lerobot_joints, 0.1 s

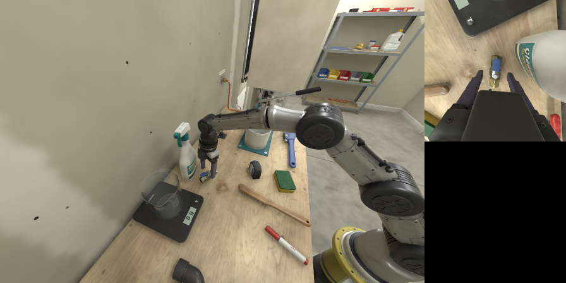R joints -37 45 6 64 3 65 -74, 446 354 54, -2 4 -100, 94 35 0, 56. Camera 79 470 555, 71 -26 -65, -35 -94 0
{"j1.pos": -37.4, "j2.pos": 44.6, "j3.pos": 6.0, "j4.pos": 63.8, "j5.pos": 2.8, "j6.pos": 65.1, "j7.pos": -74.0, "grip.pos": 70}

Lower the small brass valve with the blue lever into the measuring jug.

{"j1.pos": -37.5, "j2.pos": 45.4, "j3.pos": 7.5, "j4.pos": 64.7, "j5.pos": 2.9, "j6.pos": 61.9, "j7.pos": -74.1, "grip.pos": 70}
